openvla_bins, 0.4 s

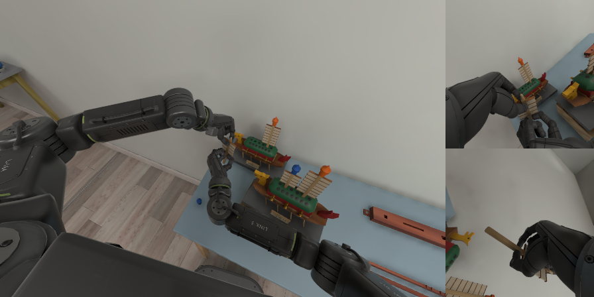R 16 11 618, 58 -59 56, -78 -60 18, 2, tips 16 28 91, 17 47 92, 5 38 53, -9 36 47, -18 35 42. L 19 -23 560, 25 70 67, -64 64 -43, 0, tips 13 -31 104, 14 -47 106, 5 -37 55, -8 -33 49, -18 -34 44. Base. Head 15 52. Camera 714, 0 -61 -79

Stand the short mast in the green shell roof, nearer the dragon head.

128 128 128 128 128 128 37 127 124 128 127 135 128 128 127 132 128 127 130 128 127 130 128 128 128 128 128 128 0 128 128 128 128 128 128 128 127 127 127 127 127 128 127 127 128 128 128 128 128
